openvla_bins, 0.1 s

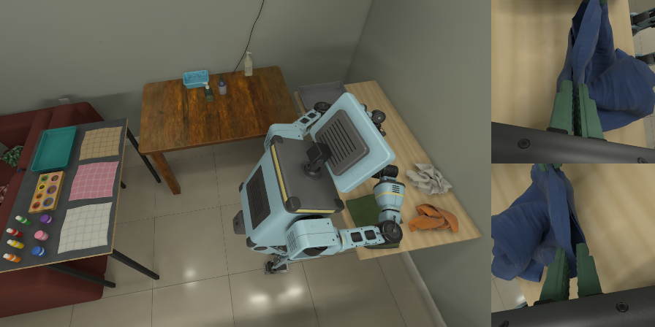R 694 30 1449, 5 -4 100, 98 19 -4, 10. L 709 -72 1518, -13 92 38, -99 -14 -1, 5. Base. Camera 2207, -4 -55 -83

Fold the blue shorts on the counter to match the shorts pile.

129 125 123 128 126 125 12 128 125 122 128 127 127 0 128 128 128
